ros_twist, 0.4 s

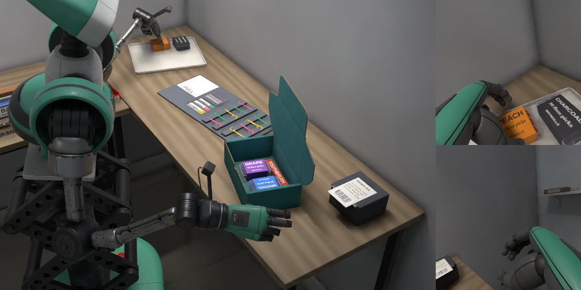R 516 -434 194, 74 35 -58, 63 -66 40, 24, tips 15 27 124, 24 66 125, 6 66 125, -10 41 66, -21 39 59. L 291 828 51, 32 20 -93, 17 -97 -15, 66, tips 15 -6 125, 24 -87 125, 6 -87 125, -10 -40 66, -22 -39 59. Base. Camera 250 -1339 1120, 11 79 -61, 99 -13 0

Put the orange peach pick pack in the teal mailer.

right_twist: {linear: {x: 0.000, y: 0.000, z: 0.000}, angular: {x: 0.00, y: 0.00, z: 0.00}}
right_gripper: {position: 0.024}
right_thumb: {thumb_x: 0.000, thumb_y: 0.000, thumb_z: 0.000}
right_index: {index_x: 0.000, index_y: 0.000, index_z: 0.000}
right_middle: {middle_x: 0.000, middle_y: 0.000, middle_z: 0.000}
right_ring: {ring_x: 0.000, ring_y: 0.000, ring_z: 0.000}
right_little: {little_x: 0.000, little_y: 0.000, little_z: 0.000}
left_twist: {linear: {x: 0.002, y: 0.002, z: -0.064}, angular: {x: 0.01, y: 0.00, z: 0.00}}
left_gripper: {position: 0.067}
left_thumb: {thumb_x: 0.000, thumb_y: 0.000, thumb_z: 0.000}
left_index: {index_x: 0.000, index_y: 0.000, index_z: 0.000}
left_middle: {middle_x: 0.000, middle_y: 0.000, middle_z: 0.000}
left_ring: {ring_x: 0.000, ring_y: 0.000, ring_z: 0.000}
left_little: {little_x: 0.000, little_y: 0.000, little_z: 0.000}
cmd_vel: {linear: {x: 0.000, y: 0.000}, angular: {z: 0.000}}
